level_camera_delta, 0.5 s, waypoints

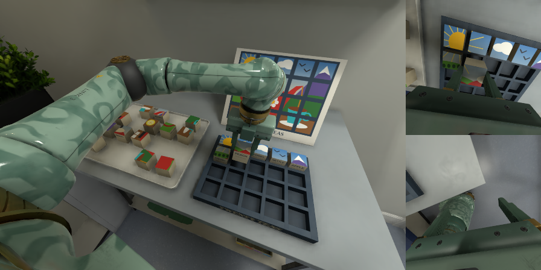R 366 371 -30, 0 100 0, 87 0 -50, 110. L 119 356 301, -1 100 0, 94 1 -35, 44. Base. Head 30 45. Camera 451, 0 71 71, 100 0 0

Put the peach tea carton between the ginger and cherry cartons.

R500500500 L500514500500500500495 B500500500
